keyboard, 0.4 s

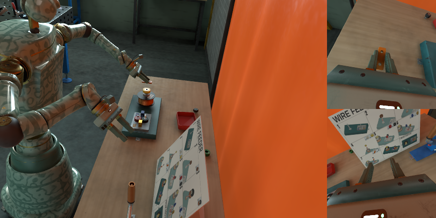R -72 669 850, 76 59 -26, -33 1 -94, 48. L -24 842 1630, 77 63 -8, -10 -1 -100, 21. Base. Camera 886, 5 54 84, 100 -9 0

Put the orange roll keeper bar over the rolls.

L> a19 r84 s12 x21
